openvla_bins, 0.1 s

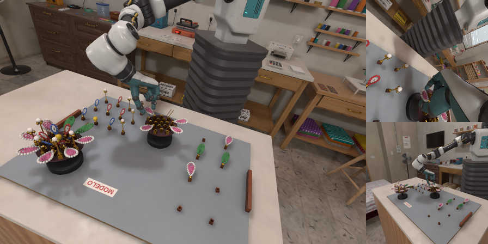R -120 -49 642, 14 90 42, 64 -40 65, 18, tips 16 23 124, 16 68 126, 7 44 71, -10 40 63, -21 39 57. Base. Camera 475, 16 -78 -60

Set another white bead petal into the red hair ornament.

128 128 128 128 128 128 51 128 128 128 128 128 128 128 128 129 128 128 129 128 128 129 128 128 128
